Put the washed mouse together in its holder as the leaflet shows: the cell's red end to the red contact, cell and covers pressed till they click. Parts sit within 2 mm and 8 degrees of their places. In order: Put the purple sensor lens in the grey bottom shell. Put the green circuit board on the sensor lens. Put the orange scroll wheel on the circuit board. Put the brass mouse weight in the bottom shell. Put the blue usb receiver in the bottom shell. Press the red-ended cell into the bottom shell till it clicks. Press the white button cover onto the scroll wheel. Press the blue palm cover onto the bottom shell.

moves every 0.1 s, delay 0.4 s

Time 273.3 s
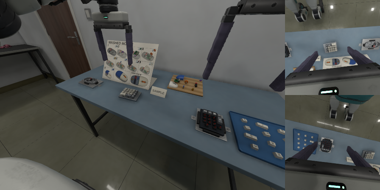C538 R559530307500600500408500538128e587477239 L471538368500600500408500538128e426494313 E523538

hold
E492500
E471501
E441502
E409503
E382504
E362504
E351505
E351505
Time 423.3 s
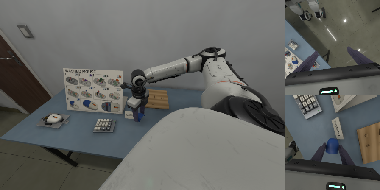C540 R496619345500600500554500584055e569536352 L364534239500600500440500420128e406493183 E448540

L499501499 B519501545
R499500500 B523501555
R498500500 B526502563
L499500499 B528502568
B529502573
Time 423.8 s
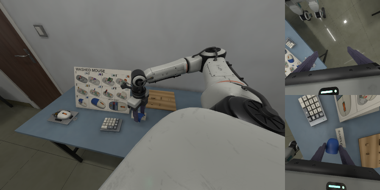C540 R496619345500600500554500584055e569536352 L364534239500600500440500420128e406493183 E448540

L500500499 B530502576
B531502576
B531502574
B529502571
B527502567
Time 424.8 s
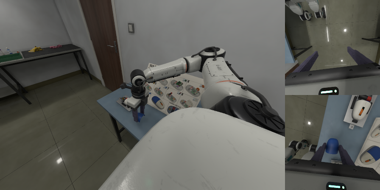C540 R496619345500600500554500584055e569536352 L364535239500600500440500420128e406493182 E448540

R501500500 L501500501
R502500500 L502499502
hold
hold
hold
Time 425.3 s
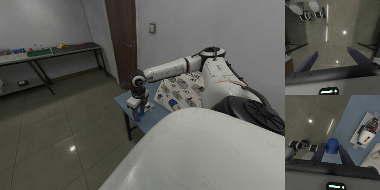C540 R496619345500600500554500584055e569536352 L364535239500600500440500420128e406493182 E448540

hold
L500500500
hold
hold
R500500502
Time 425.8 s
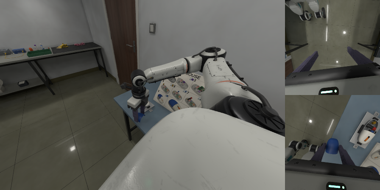C540 R496619345500600500554500584055e569536352 L364534239500600500440500420128e406493183 E448540

R500500505500501500500
R501500514500502500500
R502500524500504500500
R502500536500506500500
R502500547500508500500
R502500555501509500500
R503501558501509500500
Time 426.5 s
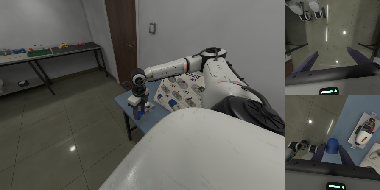C540 R496619351500600500557500582055e570536352 L364534239500600500440500420128e406493183 E448540

R503503556501509500500
R502505551501508500500e483497505
R502504541501506500500
R501501530502505500500
R501500517
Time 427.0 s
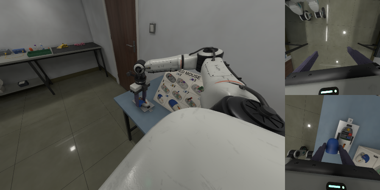C540 R497620380500600499570501572055e565536353 L364534239500600500440500420128e406493183 E448540

R500499508501501500500
R500500503
hold
hold
hold
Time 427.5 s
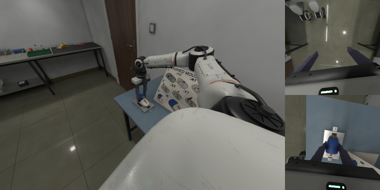C540 R498621394500600500575500566055e560535355 L364534239500600500440500420128e406493183 E448540

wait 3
R499504500
R498507501
R498511502
R498513502
R499511501
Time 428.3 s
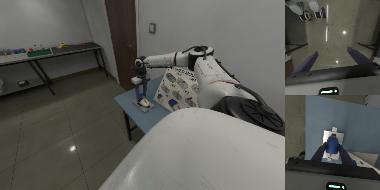C540 R498622395500600500575500566055e559535355 L364534239500600500440500420128e406493183 E448540

R499508500
R500506500500500501504
R500504500
R500503500
R500503499500500500490
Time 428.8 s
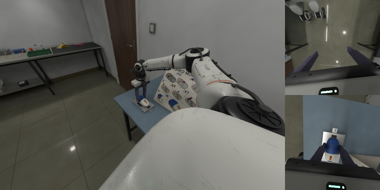C540 R497627395500600500575500566057e557537356 L364534239500600500440500420128e406493183 E448540

R500504499
R500505500
R500506500
R500507500
R501508500
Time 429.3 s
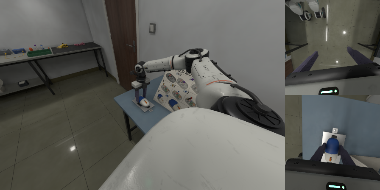C540 R497629395499600500575500566058e557538356 L364534239500600500440500420128e406493183 E448540

R501510500
R501511500
R501513500
hold
hold
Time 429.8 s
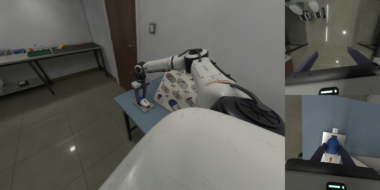C540 R497630396499600500575501566058e556538356 L364534239500600500440500420128e406493183 E448540

hold
R501514499
R501516499
hold
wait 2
R501507499
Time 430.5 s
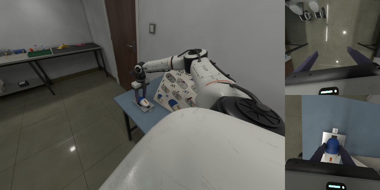C540 R497630396499600501575500566058e556538357 L364534239500600500440500420128e406493184 E448540

R501501499500500500510
R501499499
hold
hold
hold
hold
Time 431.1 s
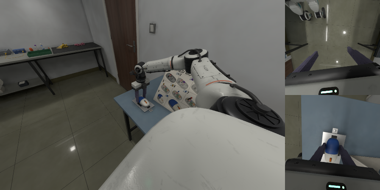C540 R497630395500600501575500566058e557538356 L364534239500600500440500420128e406493183 E448540

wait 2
R500497500
R500491500
R499478500
R499466500
R500461500e505486498
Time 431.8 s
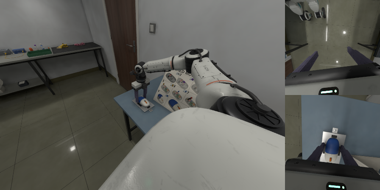C540 R497629395499600501575500566068e557538356 L364534239500600500440500420128e406493183 E448540

R501463500e505489498
R500474500e502493499
R500487500
R500495501
hold
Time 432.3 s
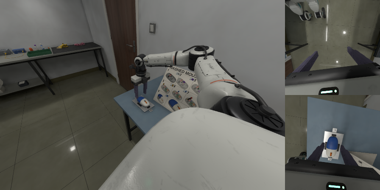C540 R497614395499600501575500566068e561533355 L364534239500600500440500420128e406493183 E448540

hold
hold
hold
hold
hold
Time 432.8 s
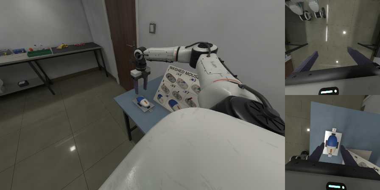C540 R497609395499600501575500566068e561532355 L364535239500600500440500420128e406493183 E448540

hold
hold
hold
hold
hold
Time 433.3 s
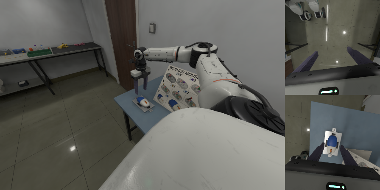C540 R497609395499600501575500566068e561532355 L364535239500600500440500420128e406493183 E448540

hold
hold
hold
hold
hold
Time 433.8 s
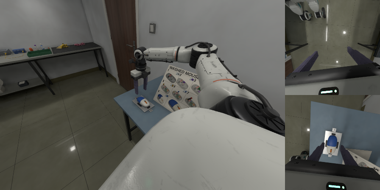C540 R497609395499600501575500566068e561532355 L364535239500600500440500420128e406493183 E448540

done
